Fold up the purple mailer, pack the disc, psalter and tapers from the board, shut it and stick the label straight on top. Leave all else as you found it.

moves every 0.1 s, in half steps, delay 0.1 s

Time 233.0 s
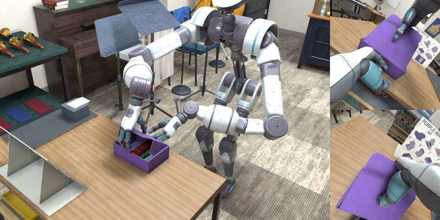C531 R471726555517597520436526427091t521503653i530613655m506614654e471677679 L488748595412547511506487599042t521472653i531409655m506412654e648734593

R480476480480500517500 Li500495500
R483470485476500519500 Li498505500
R494472495473500523500e475500537 Li498510500
R500472503473500523500i500501500 Li498510500
R505462506480500517500t500501500 Li499507499
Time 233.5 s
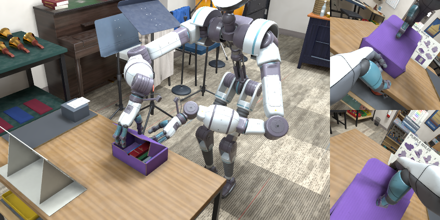C531 R467720550502600503434504425091t521502653i530613655m506614654e468677683 L488748594412547511506487599044t521473653i531405655m506412654e648733592

R505454506487498510500
R502440504494498505500 Li500502500
R500438503e490470503
R500442503500498500500e493468500
R500456503e496474499
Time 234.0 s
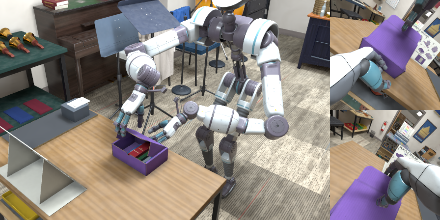C531 R467707551493599492435489424090t521503653i530613655m506614654e464673688 L488748594412547512506487599041t521473653i530412655m506412654e648733592

R499476502501498498500
hold
R498500499
hold
R505502504
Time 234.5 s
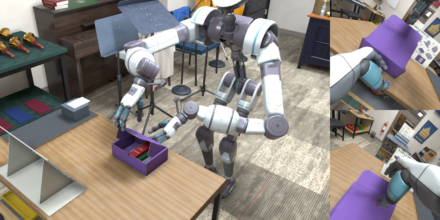C531 R467701551494599492436490423090t521503653i530613655m506614654e464670688 L488748594412547511506487599041t521473653i530412655m506412654e648733592

R525512521500502500500 L502500494
R541524535500504500500 L504500488
R528538523 L503500485
R506550499500502500500 L503498485
R487560480i500497500e509520492 L503502485
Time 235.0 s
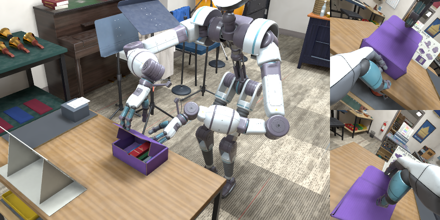C531 R473705556493599492435489425091t521503653i530615654m506614654e463674691 L489748592412547511506487599041t521473653i530412655m506412654e649732592

R480562473e511516486 L505502484
R477566473505500496500i500492501e516518482 Li500496500
R479568475506500495500i500491501e520522480 Li500495500
R481568479508500493500i500490501e520520480 L499500494i500494500
R486566482508500493500i500489501 Li501493501
